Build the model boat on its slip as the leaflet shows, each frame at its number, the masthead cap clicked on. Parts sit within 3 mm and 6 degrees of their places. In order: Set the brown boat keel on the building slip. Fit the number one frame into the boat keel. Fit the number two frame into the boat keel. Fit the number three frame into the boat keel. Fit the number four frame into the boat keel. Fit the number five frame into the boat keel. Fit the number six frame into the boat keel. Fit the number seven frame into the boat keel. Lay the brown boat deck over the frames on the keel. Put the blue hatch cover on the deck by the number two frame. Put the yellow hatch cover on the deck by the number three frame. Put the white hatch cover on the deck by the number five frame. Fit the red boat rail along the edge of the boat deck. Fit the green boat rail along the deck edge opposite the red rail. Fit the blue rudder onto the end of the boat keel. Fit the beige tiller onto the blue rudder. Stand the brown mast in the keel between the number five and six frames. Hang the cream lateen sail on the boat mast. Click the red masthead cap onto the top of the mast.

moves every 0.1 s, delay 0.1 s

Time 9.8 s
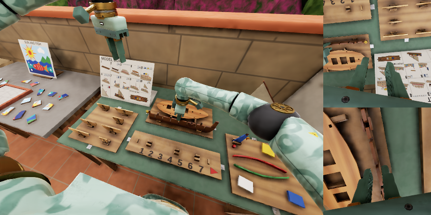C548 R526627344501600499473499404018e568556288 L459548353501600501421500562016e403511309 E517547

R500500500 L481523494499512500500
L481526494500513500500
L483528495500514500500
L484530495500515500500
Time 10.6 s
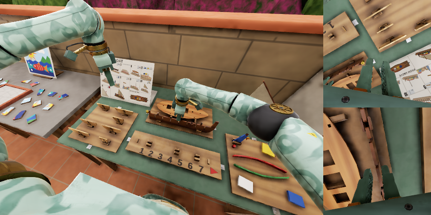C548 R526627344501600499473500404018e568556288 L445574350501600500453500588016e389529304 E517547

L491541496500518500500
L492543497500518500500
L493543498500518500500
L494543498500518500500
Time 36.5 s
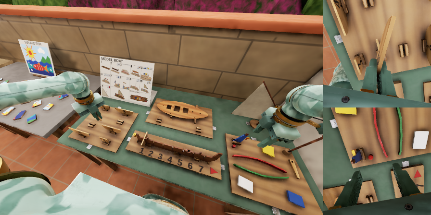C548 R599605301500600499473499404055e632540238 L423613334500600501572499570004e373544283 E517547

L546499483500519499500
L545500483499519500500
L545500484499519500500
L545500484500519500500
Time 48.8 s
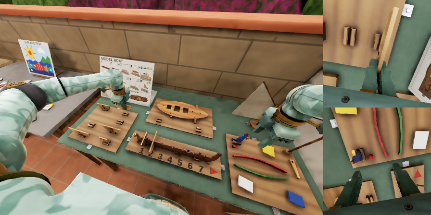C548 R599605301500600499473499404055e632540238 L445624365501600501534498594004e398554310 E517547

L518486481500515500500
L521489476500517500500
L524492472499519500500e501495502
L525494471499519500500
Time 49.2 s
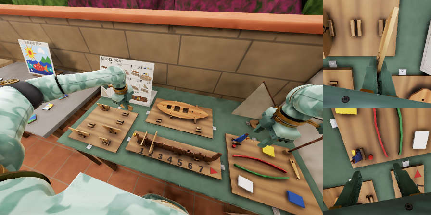C548 R599605301500600499473499404055e632540238 L453618356501600501555499583004e397552310 E517547

L526495472500519500500
L526497471500519500500
L526498471499519500500
L526498471499519500500
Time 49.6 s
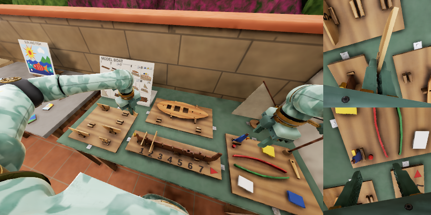C548 R599605301500600499473499404055e632540238 L464616344500600501576499565004e399552312 E517547

L526499471499519500500
L526499471500519500500
L526500472500519500500
L526500471499519500500
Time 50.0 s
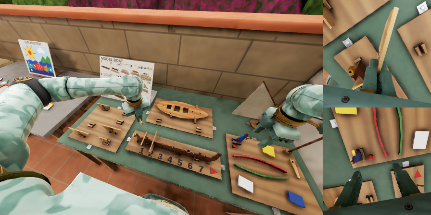C548 R599605301500600499473499404055e632540238 L475616332500600501591499541004e405554315 E517547

L525500471499519500500
L525500471500519499500
L526501471500519499500
L526502472499519500500
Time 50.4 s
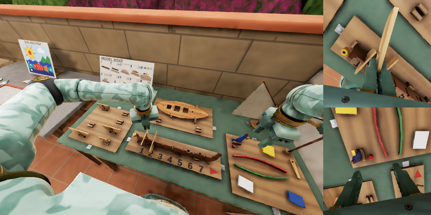C548 R599605301500600499473499404055e632540238 L486616320501600501599499514004e414556319 E517547

L525502472499519500500
L525502472500519500500
L522503475500517500500
L519505479500514500500
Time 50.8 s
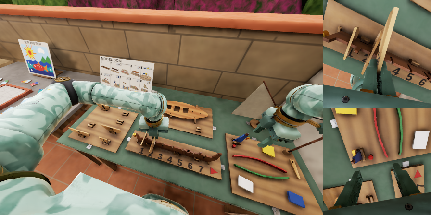C548 R599605301500600499473499404055e632540238 L496618308500600500599500486004e426559322 E517547

L513507485500510499500
L507508492500507499500
L503507496500504500500
hold
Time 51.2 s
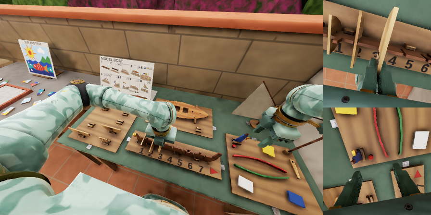C548 R599605301500600499473499404055e632540238 L501621303501600500596499473004e431562322 E517547

L500501499
hold
hold
hold
hold
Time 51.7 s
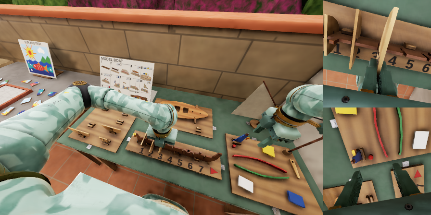C548 R599605301500600499473499404055e632540238 L501621302500600500596500472004e431562322 E517547

L500502500500500499500
L499504500
L499505500
L500505500
L500506499
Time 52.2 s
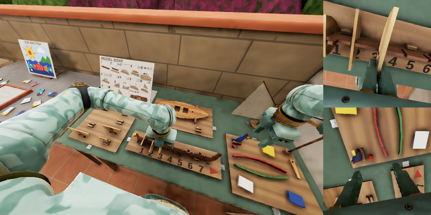C548 R599605301500600499473499404055e632540238 L501623302501600500596499472004e431564321 E517547

L500506499
L500505500
L500505500
L499506499
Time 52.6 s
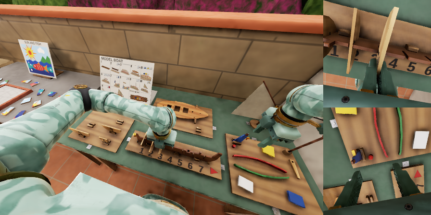C548 R599605301500600499473499404055e632540238 L501625302501600500596499472004e431566321 E517547

L499506499
L500505500
L500505500
L500505500
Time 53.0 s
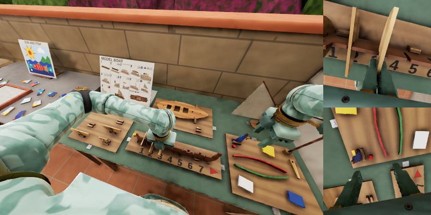C548 R599605301500600499473499404055e632540238 L501628302501600500596499472004e431568320 E517547

L500506500
L500506500
L500505499
L499505499
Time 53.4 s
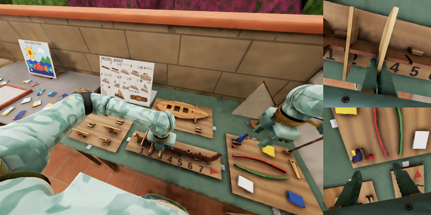C548 R599605301500600499473499404055e632540238 L501631303501600500596499472004e430569319 E517547

L499505500
L500506500
L500506500
L500505499
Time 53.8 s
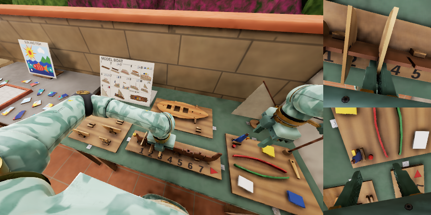C548 R599605301500600499473499404055e632540238 L501633302501600500596499472004e430571318 E517547

L500505500
L500505500
L500504499
hold
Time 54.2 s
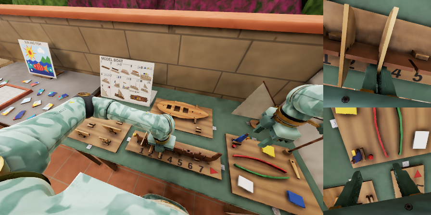C548 R599605301500600499473499404055e632540238 L501636303501600500596499472004e430572318 E517547

hold
hold
L500500500500500500500
hold
hold
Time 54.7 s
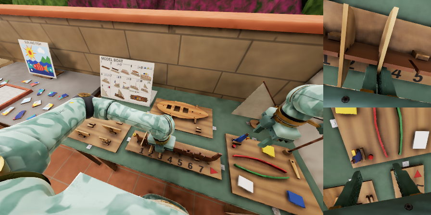C548 R599605301500600499473499404055e632540238 L501636303501600501596499472004e430572318 E517547

hold
L500500499500500500512
hold
hold
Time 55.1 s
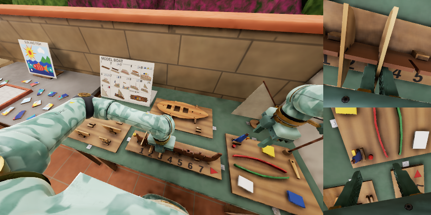C548 R599605301500600499473499404055e632540238 L501636302501600501596499472016e430572318 E517547

hold
L500497500
L500487500
L499477500
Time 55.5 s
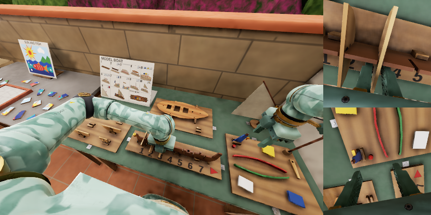C548 R599605301500600499473499404055e632540238 L502634302501600501596499472016e430571318 E517547

L498472500500497500500
L495472502500494500500
L489475506500491500500
L481480509499489500500
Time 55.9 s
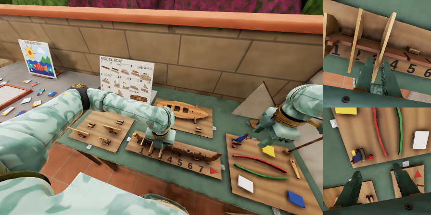C548 R599605301500600499473499404055e632540238 L499622304502600501598499480016e428563321 E517547

L471485514499486500500
L463489518500484501500
L457494520500483501500
L455497522500482500500
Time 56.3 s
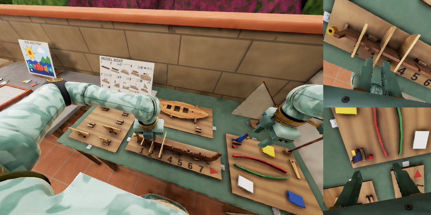C548 R599605301500600499473499404055e632540238 L487618310501600501600499499016e417558319 E517547

L454499522500482500500
L453500520500482501500
L453500517500481501500
L452500515500481500500
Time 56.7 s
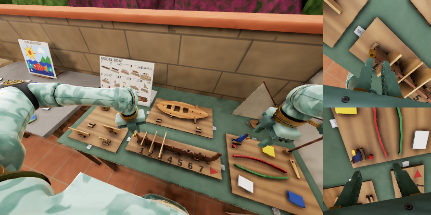C548 R599605301500600499473499404055e632540238 L465617320501600501596499529016e393553307 E517547

L451500512500482500500
L449500510500482501500
L449499507500482501500
L450499504500481500500
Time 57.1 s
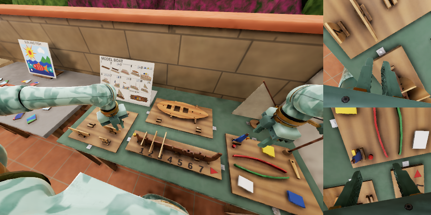C548 R599605301500600499473499404055e632540238 L444617324501600501585499553016e379548293 E517547

L450500502500481500500
L450500502500482500500
L449500502500482500500
L449501502500482501500
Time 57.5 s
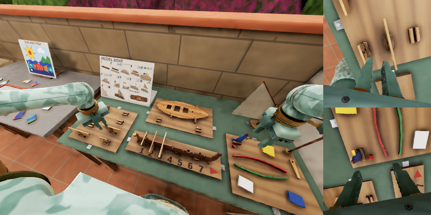C548 R599605301500600499473499404055e632540238 L422617326501600501567498574016e370543277 E517547

L449502502499481501500
L450504502500482500500
L454507502500483500500
L459510501500484501500
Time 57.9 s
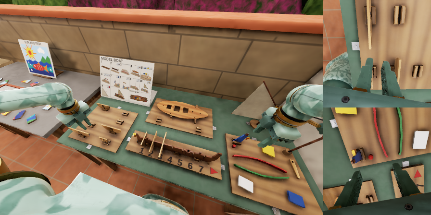C548 R599605301500600499473499404055e632540238 L402620327501600501545499589016e367538268 E517547

L468513501500487501500
L477515501500490500500
L488517500500493500500
L495515500501495500500
